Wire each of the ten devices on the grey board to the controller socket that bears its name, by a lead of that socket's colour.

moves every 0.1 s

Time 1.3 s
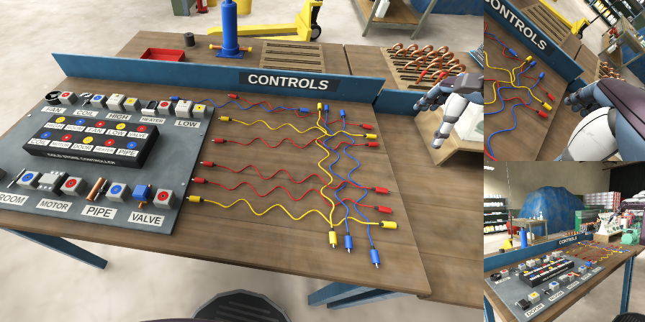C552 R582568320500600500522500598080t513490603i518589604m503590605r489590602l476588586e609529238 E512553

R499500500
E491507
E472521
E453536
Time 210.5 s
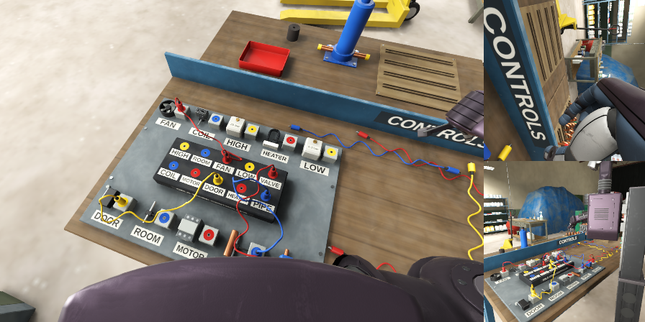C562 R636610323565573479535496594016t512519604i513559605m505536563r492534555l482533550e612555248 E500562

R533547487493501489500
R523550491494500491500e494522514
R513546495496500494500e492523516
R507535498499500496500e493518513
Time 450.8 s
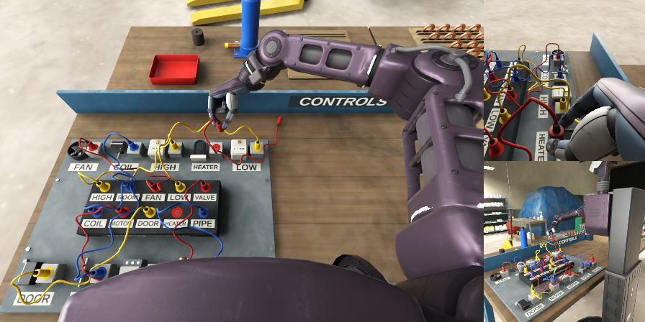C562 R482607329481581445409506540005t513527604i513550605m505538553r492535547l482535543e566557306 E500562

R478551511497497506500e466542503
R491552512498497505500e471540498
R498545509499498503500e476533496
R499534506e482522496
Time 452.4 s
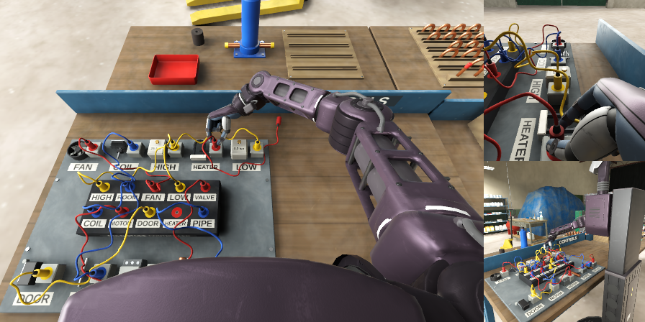C562 R478633335476577441407499536005t513527604i513550605m505538553r492535547l482535543e548578305 E500562

R499503499
R499503499
hold
hold
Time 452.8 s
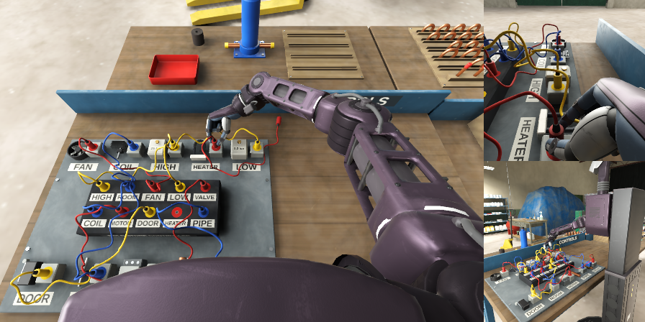C562 R478633335476577441407499536005t514527604i513550605m505538553r492535547l482535543e548579305 E500562

R500501499501500501500t500517494i503482493r500501500
R501501499501500502500t501521492i504478490
R501503499501500502500t501522492
R500504499
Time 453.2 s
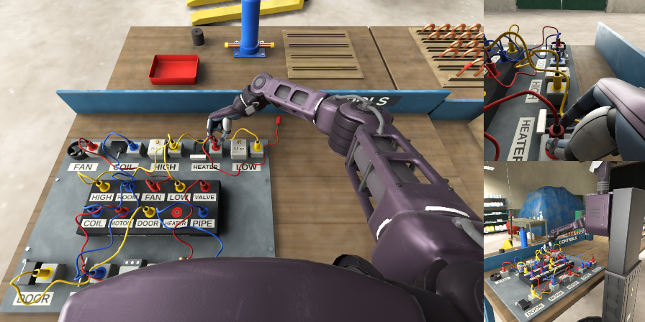C562 R478634335474577442407496536004t514527604i513549605m505538553r492536547l482535543e549579304 E500562

R499505499500500501500t501522491i504478490
R500505499500500501500
R500505499
hold
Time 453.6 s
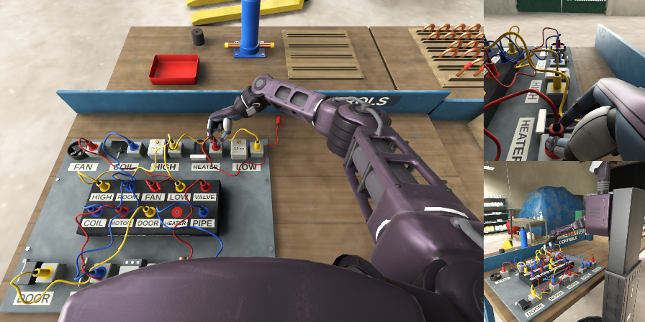C562 R478634335473577442407494536003t516528604i514550605m505538553r492536547l482535543e548580304 E500562

hold
R500504498501500501500
Rt500522491i504476489
R500505498501500501500
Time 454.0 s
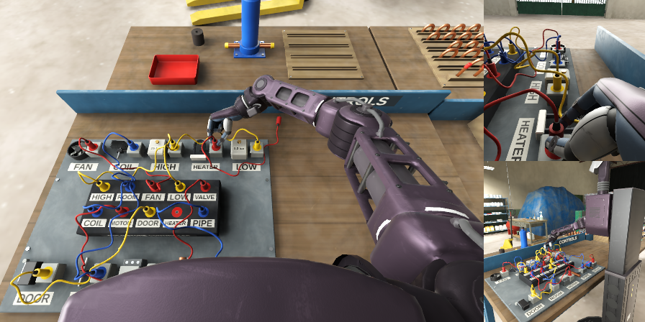C562 R478634335472577443407493536003t516528604i514550605m505538553r492536547l482535543e549581304 E500562

hold
R500506498t500523491
R500507499500500500500
hold
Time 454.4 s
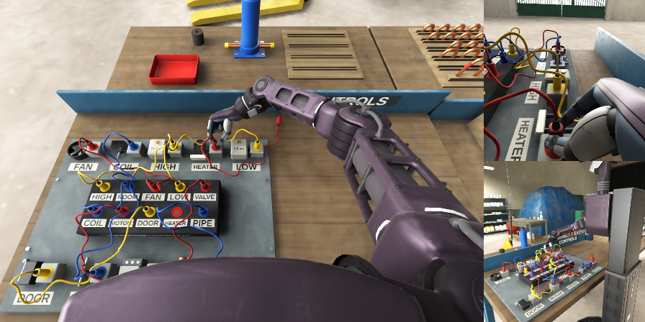C562 R478635336471577443407491536003t517529604i514550606m505538553r492536547l482535543e549581304 E500562

hold
R500505498
hold
hold
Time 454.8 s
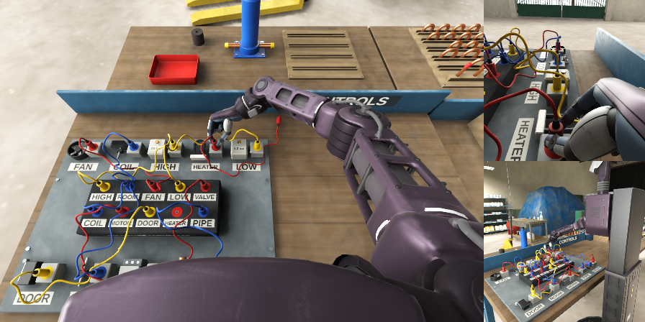C562 R478635335471577443407491536003t517529604i514551606m505538553r492536547l482535543e548581304 E500562

R500501499
R499498499500500500500t498516494i503482492m500500502r500500501l500500501
Rt496503499i500495498m500499504r500499503l501499504
R499498499t497495500i499505499m500500507r500499505l501498505
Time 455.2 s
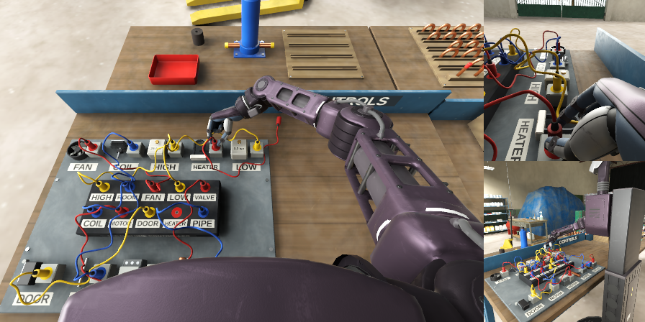C562 R478634335470577443407491536004t515527604i516551606m505537555r492535549l482534545e549581303 E500562

R499495501499500497500t496494500i496507499m500500505r500499504l500499506
R500492503498500494500t497494500i498506500m500500505
R500492504498500494500m500499503r500500502
R500493503499500495500t500499500i499501500m500499503
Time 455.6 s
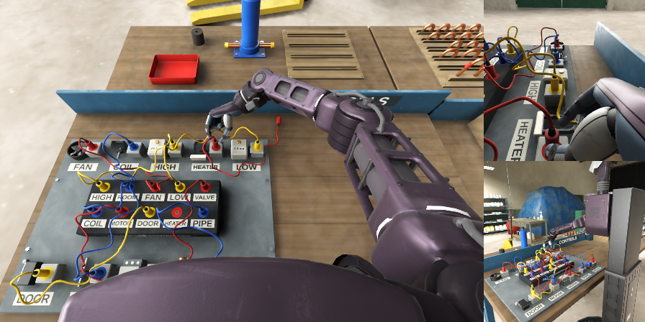C562 R479632336476577441407498536013t512521604i513558605m505537561r492535553l482533550e548578305 E500562

R500495501i500499500r500500502
R500497500500500499500
hold
Rr500499501
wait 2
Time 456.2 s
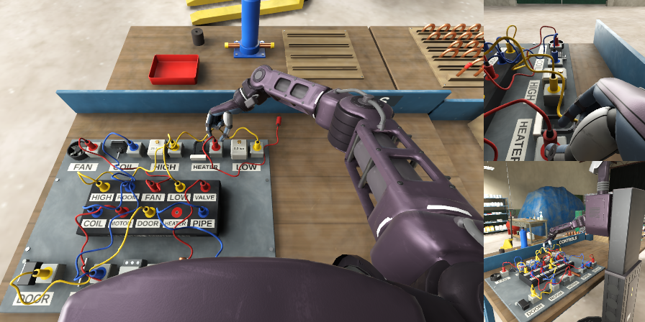C562 R479631337477577441407500536012t512522604i513557605m505536562r492534555l482533550e548577305 E500562

R498500498
R498501498
hold
hold
hold
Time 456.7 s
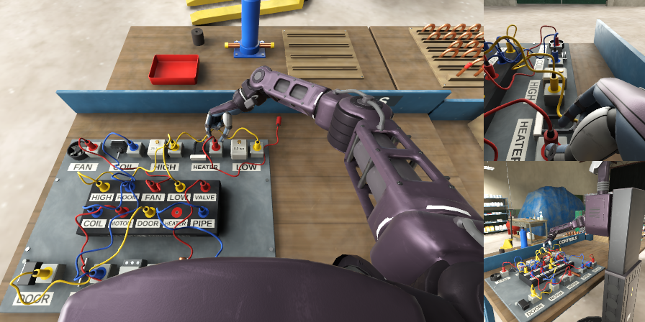C562 R479631337477577441407500536012t512522604i513557605m505536562r492534555l482533550e548577305 E500562

R498498495
R496497492t500504500i500495500
R497498493
Rt500504500i500495500
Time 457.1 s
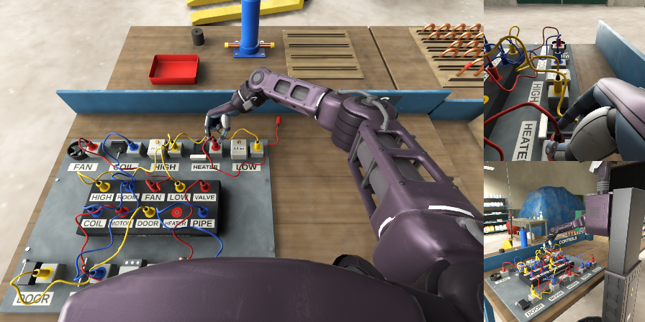C562 R478630335477577441407500536007t513525604i513553605m505536562r492534555l482533550e549577305 E500562

Rt500504500i500495500
Ri501495500
Rt500503500i501495500
R499499499t500504500i501495500
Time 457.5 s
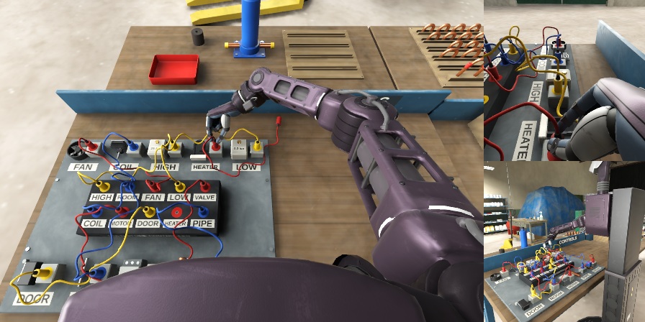C562 R478630335477577441407500536001t513528604i514548606m505536563r492534555l482533550e549577305 E500562

Rt500504500i501495500
Rt500499500i501494499
Rt500504499
Rt500509497i501490496m500500498r500500499l501500499
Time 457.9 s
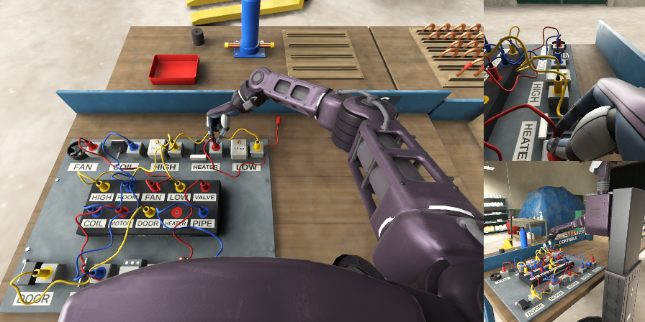C562 R478630335477577441407500536000t513528605i514544606m505536563r492534555l482533550e549577305 E500562

Rt501512497i501489496m500500497r500500497l501500498
hold
R499501499m500500497l500500498
R498502499m500500497r500500498l500500498
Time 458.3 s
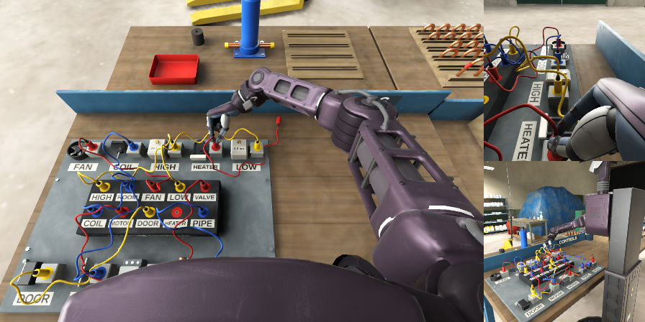C562 R478630335477577441407500537000t513529605i514544606m505536559r492534552l482533548e549577305 E500562

Ri502490496r500500498
R499502499t501511497m500500497r500500498l500500498
Rt501513496i502489495r500500498
Ri502488495m500500497r500500498l500501498
R499502499r500501498
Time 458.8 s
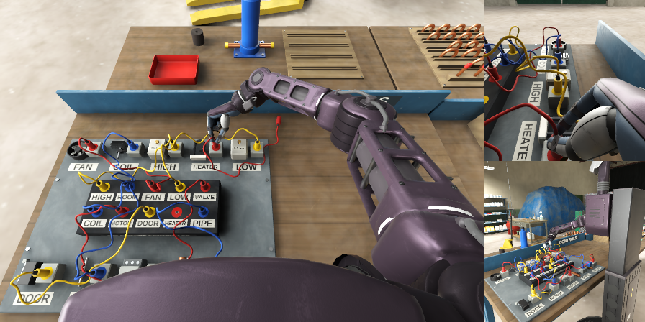C562 R478630335477577441407500536000t513529605i514544605m506536555r492533549l482534545e549577305 E500562

R498505500l500501498
R498508500m500501499
R499511500
R501513500500500499500m500501499r499501499
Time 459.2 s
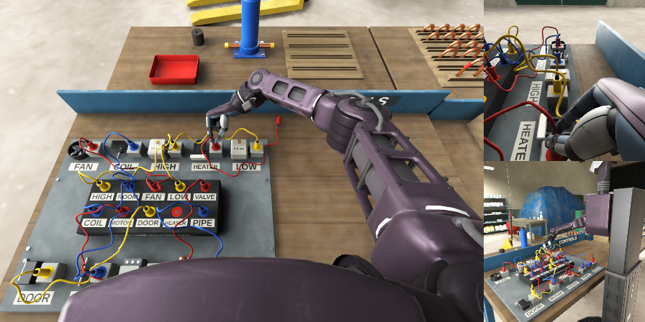C562 R477632336476577441407499537000t516529605i515544606m505537553r492534548l482535543e547578306 E500562

hold
hold
hold
R502512499
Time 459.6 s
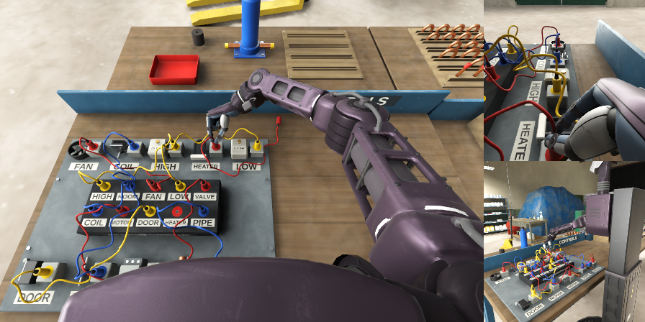C562 R477632336476577441407499537000t517530605i515544606m505538553r491535548l482535543e547578306 E500562

R503513499
R503513499
hold
hold
hold
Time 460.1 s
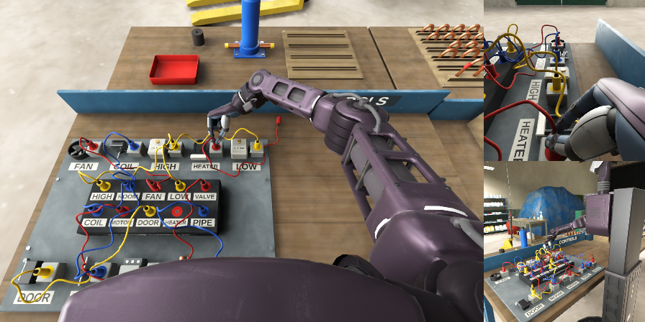C562 R478633336476577441407499537000t516529605i516544606m505538553r491535548l482535543e547579306 E500562

R500503499500500499500t497510496i500490496r500501500e502497501
R499497499500500500500t497502498i499499499m500499504r500500501l501499503e505494502
R499497499t497493500i498511500m500500505r500499505l500499503
Rt498491500i498515500m500498507r500499504l500499506
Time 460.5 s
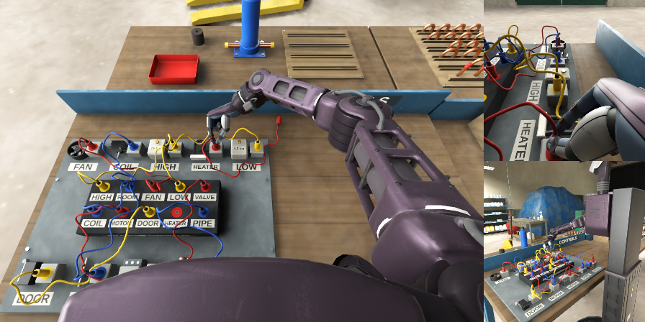C562 R478632335476577440407499537001t513528604i514546605m506537556r491535549l482534545e548577305 E500562

Rt499490500i498515499l500499504
R499499499t500494500i499508500m500499503r500500502l501499503
Rt500498500i500502500m500500502l500500501
Rr500500502l500500501
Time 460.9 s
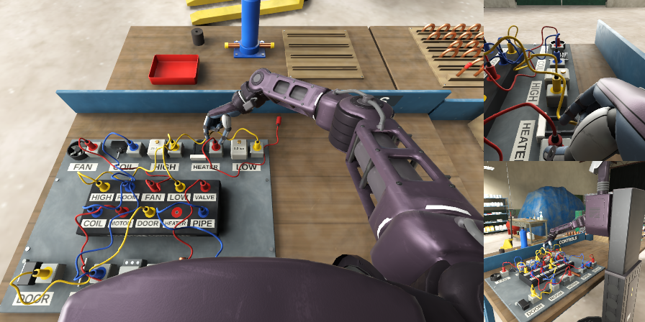C562 R478631335476577441407499537016t512519604i513559605m506536561r492534553l482533550e548577305 E500562

Rm500501501r500500502l500500501
R499498500m500501501
R501491505
R504481510r500500501
R506468512501500499500
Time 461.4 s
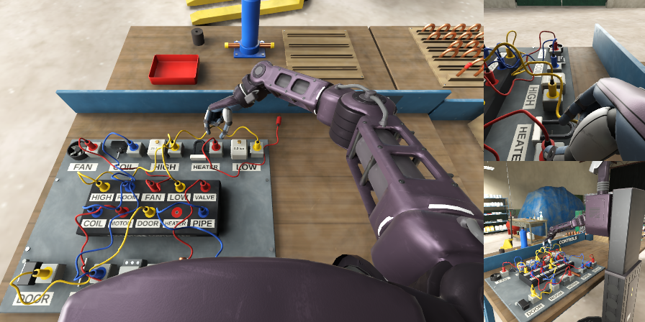C562 R479626338476577441407499537016t512519604i513559605m506536562r492534555l482533550e548575306 E500562

R510458512503501497500
R521456512511501490500
R532462513520501483500e536449502
R539474513527501481500
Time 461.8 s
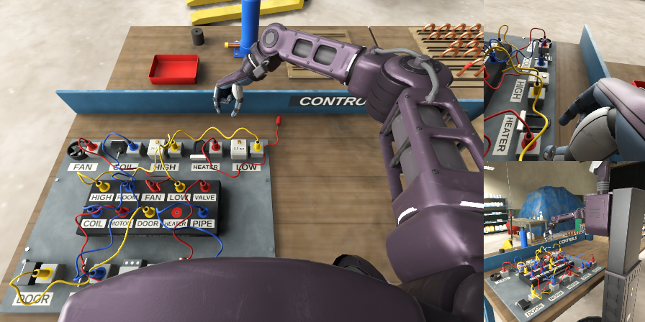C562 R490610345489590458408507539016t512519604i513559605m506537562r492534555l482533550e558560308 E500562

R541486514531501482500
R540495513533500484500
R538499512534498485500
R536504510534496487500
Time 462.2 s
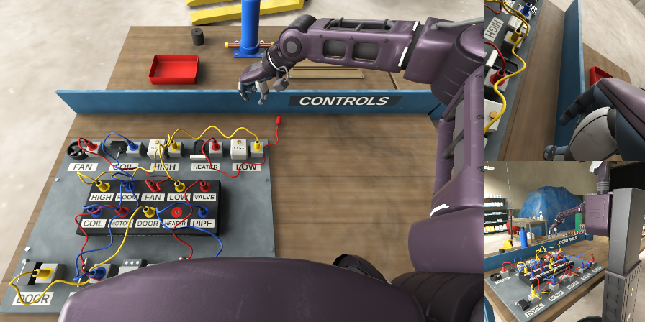C562 R507609352512599504410509542016t512519604i513559605m506537562r492534555l482533550e572546303 E500562

R535509510535495489500
R533517509535493491500
R531524509535491492500
R526534508534489492500
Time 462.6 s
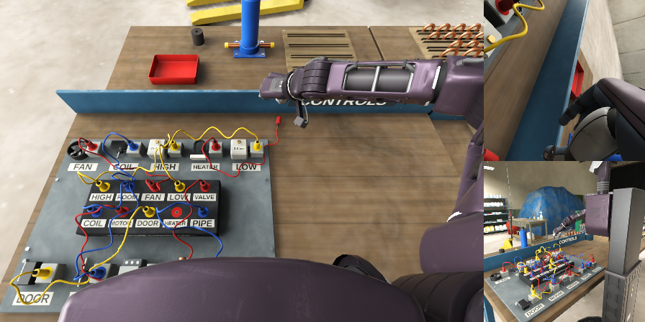C562 R521616357520584551406501535016t512519604i513559605m506537562r492534555l482533550e584550296 E500562

R522542507532488492500
R516544504526489493500
R511540502518492495500
R506531501510496497500
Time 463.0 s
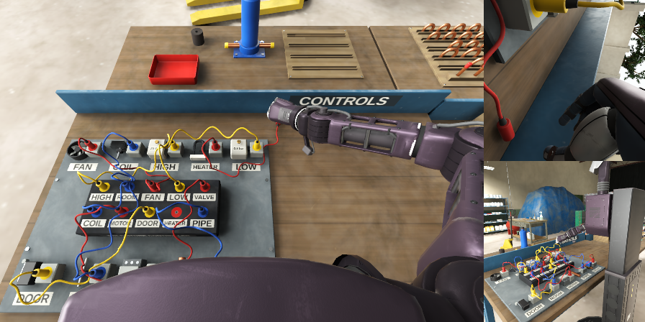C562 R527633359517562577402500522016t512519604i513559605m506537562r492534555l482533550e589573285 E500562

R502521500
R500511500
hold
hold
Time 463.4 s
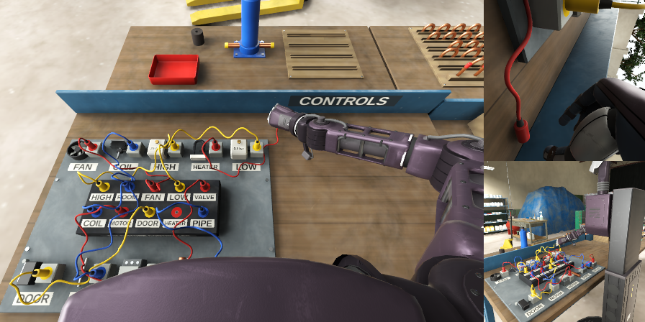C562 R528637360517560578402500522016t512519604i513559605m506537562r492534555l482533550e588578283 E500562

hold
hold
R499499500
hold
R499499500
R499499500
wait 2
R499508501
R500516503
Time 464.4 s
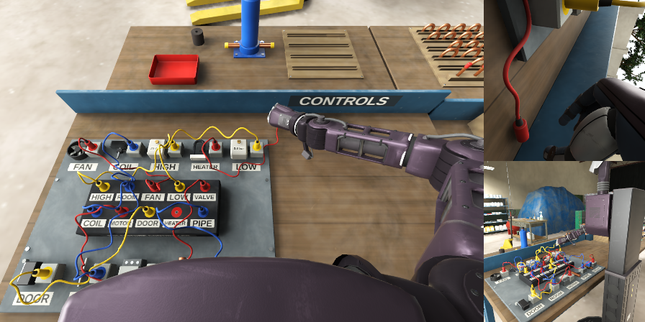C562 R528638360517560578402500522016t512519604i513559605m506537562r492534555l482533550e587579283 E500562

R500521504
R501522505
R500519504
R500514503500499499500
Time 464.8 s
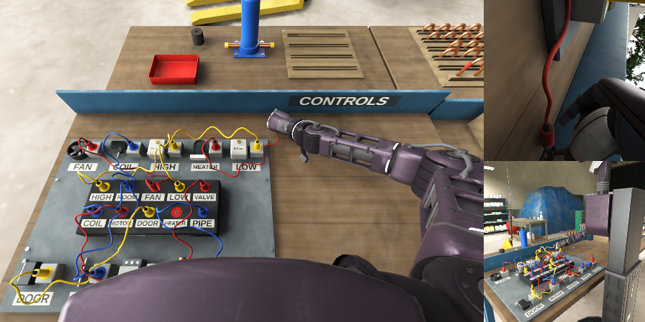C562 R528646362517560578402500522016t512519604i513559605m506537562r492534555l482533550e583586282 E500562

R500508501
hold
hold
Rt500505500i500495500
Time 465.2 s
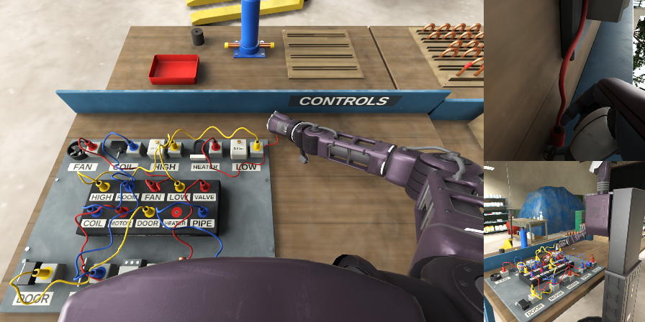C562 R528649363517560578402501521016t512519604i513559605m506537562r492534555l482533550e582587282 E500562

hold
Rt500505500i500495500
Rt500504500i500495500
Rt500504500i500495500
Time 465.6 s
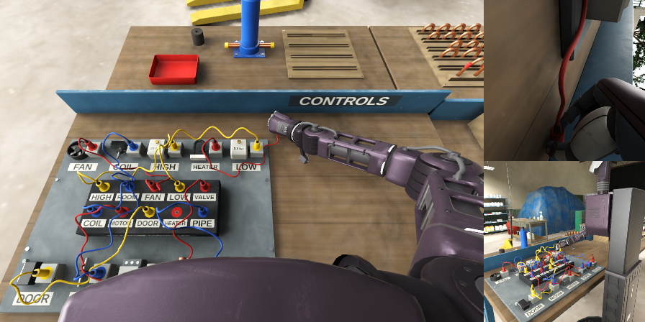C562 R528648363517560578402501521007t513525604i513553606m506537562r492534555l482533550e582587282 E500562

Rt500504500i500495500
Rt500501500i500498500
Rt501505498i501494498
Rt501509497i502490496m500500498r500500498l501500498
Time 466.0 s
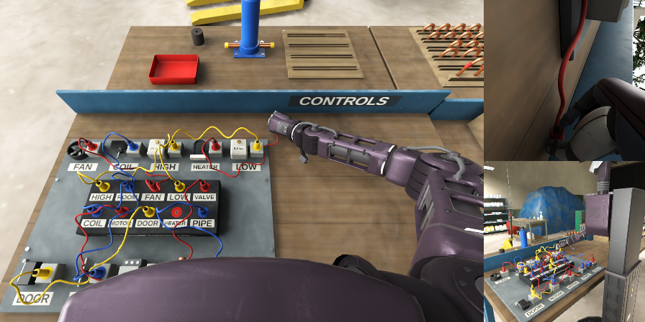C562 R528648363517560578402501521005t513526604i513551606m506537562r492534555l482533550e582587282 E500562

Rt501512496i502488495m500500497
R499498500i502489496r500500498
R499491499t501512496m500500497r500500498l501500498
R498483498m500500497r500500498
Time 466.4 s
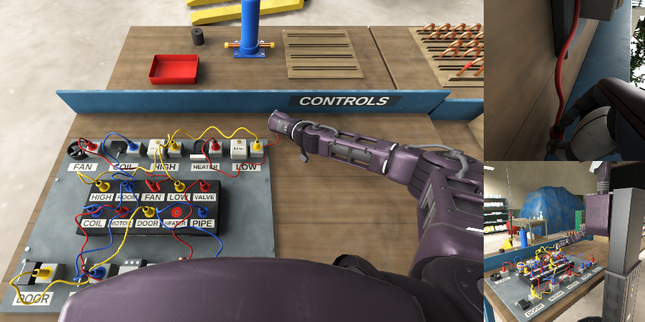C562 R528646363517560578402501521004t513527604i514550605m506537559r492534553l483533548e583586283 E500562

R495476495r500500498l500500498
R492472492
R491475490m500500497r500500498l500500498
R492482491e505487503
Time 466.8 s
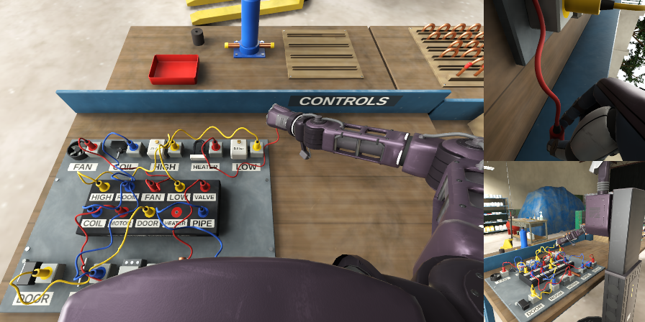C562 R526636360517560578402501521004t513527604i514550605m506537556r492534551l482533546e587579284 E500562

R495490495e502492502
Rm500500498r500501498l500501498e501497501
hold
hold
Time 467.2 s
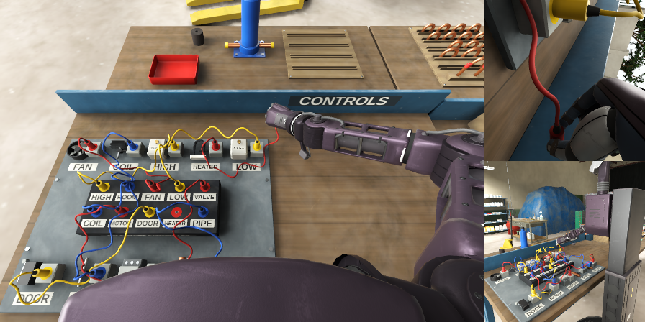C562 R525635359517560578402501521004t513527604i514550605m506537553r492535548l482534544e587577285 E500562

R500494493498500501500
R501487486496501502500m500501499r500501499l500501499
R503479477494501503500
R505474470492501504500
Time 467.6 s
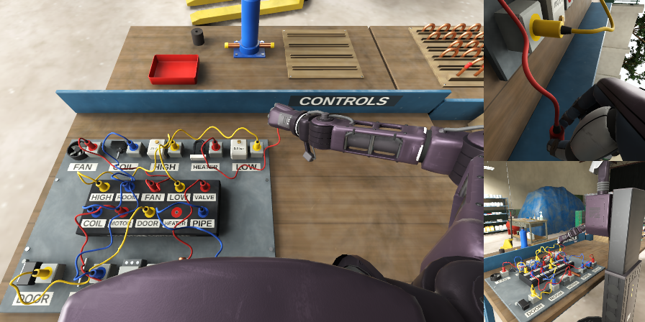C562 R526629352516566574402499522004t513527604i514550605m506538552r492536548l482535543e591572283 E500562

R505470467490501505500
R504469465488502505500
R501469463487502506500
R496470462486503506500e514471489
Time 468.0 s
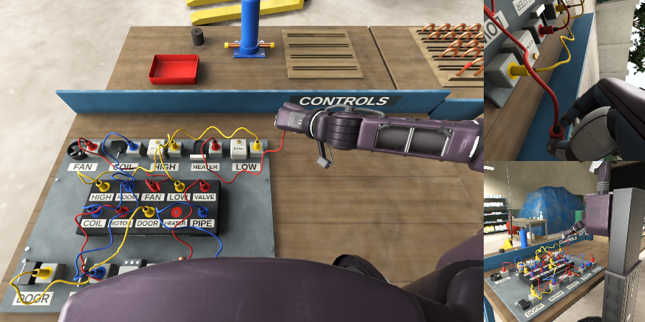C562 R527617337512578561403495525004t513527604i514550605m506538552r492536547l482535543e599561278 E500562

R487472461484504507500
R476474461482505508500
R463480463481506509500
R454487467480507509500
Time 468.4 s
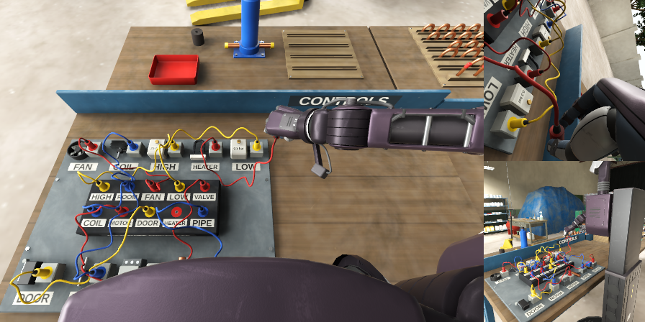C562 R516608321505592540407490535004t513527604i514550605m506538552r492536547l482535543e599554280 E500562

R448492471478508510500
R445494473478509511500e466506536
R445495473478510512500
R446495473478510512500
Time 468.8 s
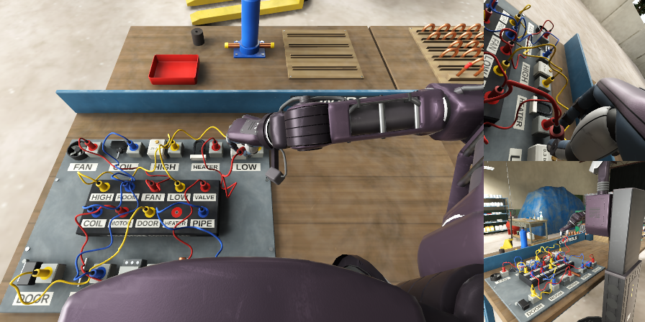C562 R494606309493599509414489550004t513527604i514550605m506538552r492536547l482535543e586557294 E500562

R445496473478511513500
R445497473478511513500t502512497
R446497473479510512500
R446499473480510512500e455530510
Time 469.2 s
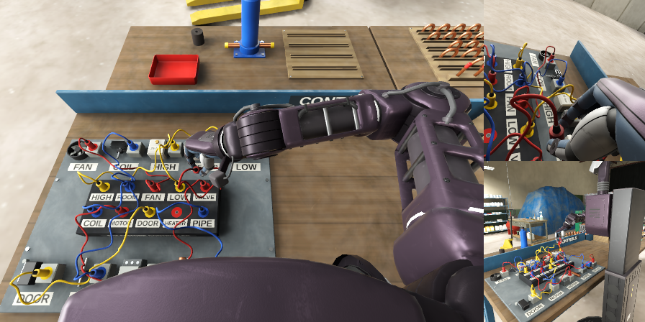C562 R470604297475595481424493565004t513527604i514550605m506538552r492536547l482535543e568567303 E500562

R447507474482510512500e456536503
R450519476483510512500e460544493
R466535483485509510500
R484547490488508509500
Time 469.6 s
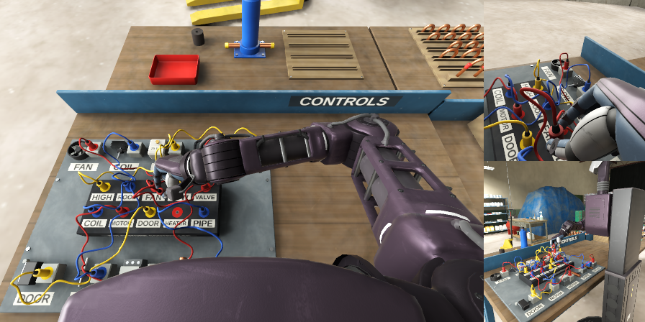C562 R453614289458583464434499576004t513527604i514550605m506538552r492536547l482535543e554584301 E500562

R499546494492506506500
R506538494495503504500
R508526493
R507516492
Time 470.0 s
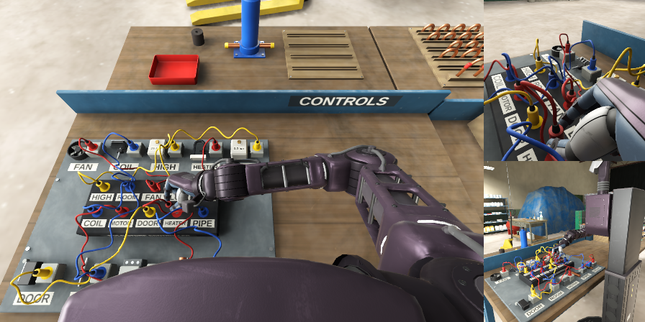C562 R454628286452579461438501578004t513527604i514550605m506538552r492536547l482535543e557596291 E500562

R504508494
hold
hold
R500500500500501500500
hold
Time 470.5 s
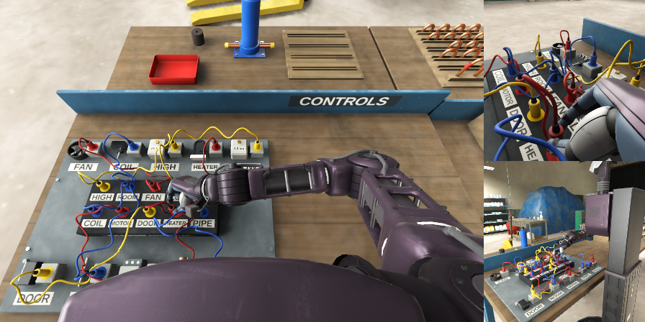C562 R455629285452579461438501578004t513527604i514550605m506538552r492536547l482535543e559598289 E500562

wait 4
R499501500
hold
hold
R499500499
hold
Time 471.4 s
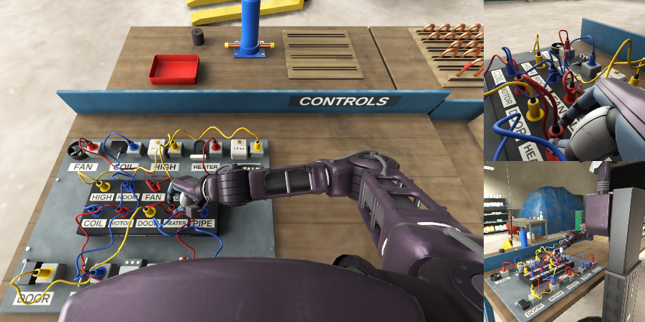C562 R455629285452579461438501579004t513527604i514550605m506538552r492536547l482535543e559598289 E500562

R499500497
R499499493e500500500
R500500492499500501500
R500503495499500502500
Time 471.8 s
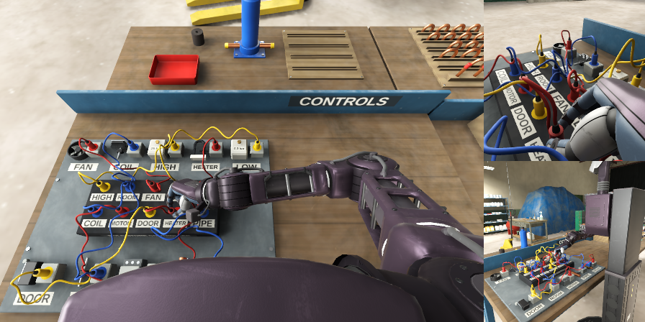C562 R456629283451578461438501579004t513527604i514550605m506538552r492536547l482535543e559598289 E500562

R500505502498500502500
R500504509498500502500
R500501513499500502500
R500500514499500502500
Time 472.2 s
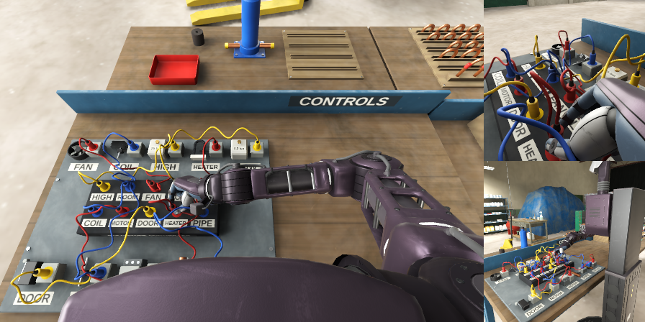C562 R456630286449576459438500578004t514527604i514550605m506538552r492536547l482535543e560597289 E500562

R501501515
R501501515499500501500
R501498509
R500494498
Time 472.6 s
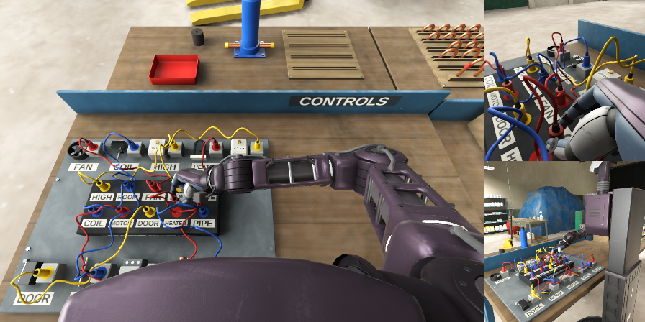C562 R456630291448575458438500578004t514527604i514550605m506538552r492536547l482535543e561595291 E500562

R499494488
R498498483
R498501485
R498501492
